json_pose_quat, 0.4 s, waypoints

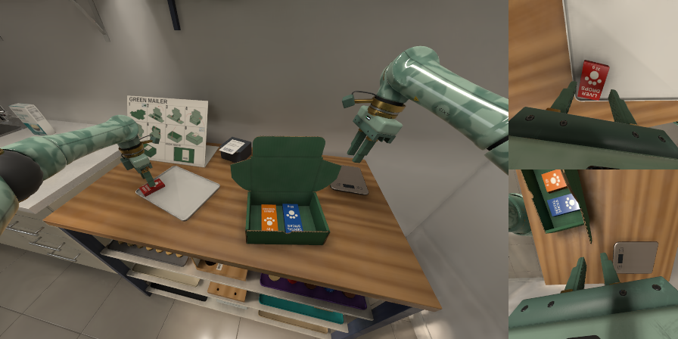R 601 -195 231, -2 15 -99, 99 15 0, 27. L 557 513 57, -2 0 -100, -53 -85 1, 59. Base. Head 11 39. Camera 151 15 503, 76 14 -63, 18 -98 0
{"right": {"position": [0.601, -0.195, 0.231], "rotation": [0.055, -0.649, -0.757, -0.050], "gripper": 0.027}, "left": {"position": [0.557, 0.513, 0.057], "rotation": [0.003, 0.961, -0.278, -0.007], "gripper": 0.059}, "base": [0.000, 0.000, 0.000], "head": [0.183, 0.680]}

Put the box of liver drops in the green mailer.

{"right": {"position": [0.602, -0.195, 0.230]}, "left": {"position": [0.559, 0.513, 0.022], "rotation": [0.003, 0.959, -0.282, -0.006]}, "head": [0.180, 0.680]}
